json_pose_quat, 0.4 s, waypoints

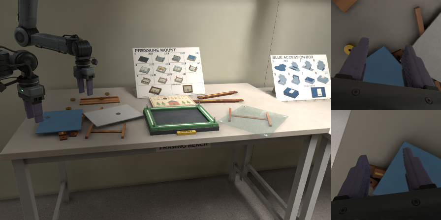R 294 -131 98, 1 0 -100, -94 34 -1, 50. L 284 205 98, 0 1 -100, 96 -26 0, 50. Base. Camera 1017 -814 485, -28 89 -37, 95 31 3
{"right": {"position": [0.294, -0.131, 0.098], "rotation": [0.003, -0.575, 0.818, -0.002], "gripper": 0.050}, "left": {"position": [0.284, 0.205, 0.098], "rotation": [0.002, -0.795, -0.607, -0.002], "gripper": 0.050}, "base": [0.000, 0.000, 0.000]}

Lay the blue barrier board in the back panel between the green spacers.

{"right": {"position": [0.258, -0.130, 0.098], "rotation": [0.000, -0.631, 0.776, -0.001]}, "left": {"position": [0.278, 0.191, 0.098], "rotation": [-0.002, -0.775, -0.632, 0.000]}}
